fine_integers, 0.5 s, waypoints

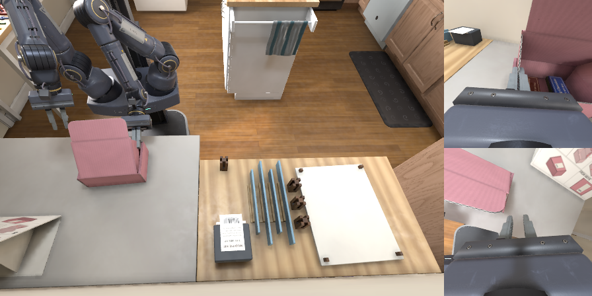R 443 -169 214, 40 -19 -90, 28 -91 32, 22. L 500 60 108, 98 -5 -21, -4 -100 3, 2. Base. Camera 996 295 839, -50 11 -86, 18 98 2
44264,-16853,21427,27830,5003,5320,2208,50008,5993,10817,24016,-208,19486,204,0,0,0

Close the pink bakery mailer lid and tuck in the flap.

46100,-11742,27613,25020,13398,2495,6208,50065,5980,10701,24108,-227,19380,0,-7,20,3
